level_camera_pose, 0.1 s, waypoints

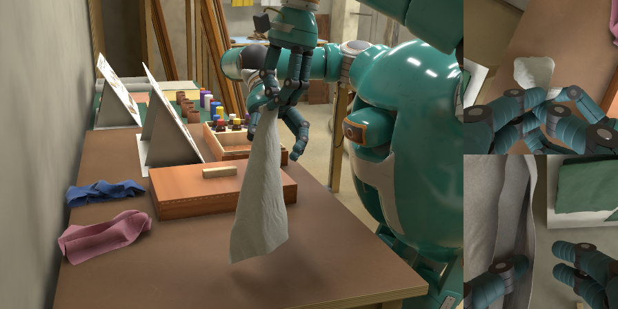R 93 261 738, 19 53 -83, 97 1 22, 20, tips 0 -19 145, 12 18 146, -12 18 147. L 73 170 720, -21 98 -5, -59 -8 80, 0, tips 0 2 145, 12 -4 146, -12 -5 147. Base. Camera 502, 0 34 94, 100 0 0
R523565435519553417597501522020t500500500i500500500m500500500 L518543430479598495441492580000t500500500i500500500m500500500 B500500500

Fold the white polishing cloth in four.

R524572435518554418598501522020m500500499 L518543430480598495440492580001t500475484i500519489m500521488 B500499500
